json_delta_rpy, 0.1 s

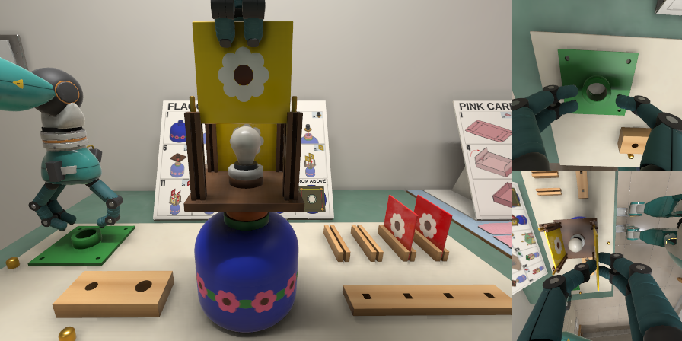R 436 14 335, -7 2 -100, -100 -1 7, 0, tips 0 -7 145, 12 8 146, -12 8 147. L 599 313 50, 0 0 -100, 0 -100 0, 48, tips 0 34 130, 12 -32 131, -12 -32 131. Base. Head 0 17. Camera 199 0 281, 96 0 -30, 0 -100 0

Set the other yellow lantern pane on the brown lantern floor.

{"right": {"position": {"x": -0.6, "y": -0.4, "z": -15.6}}}
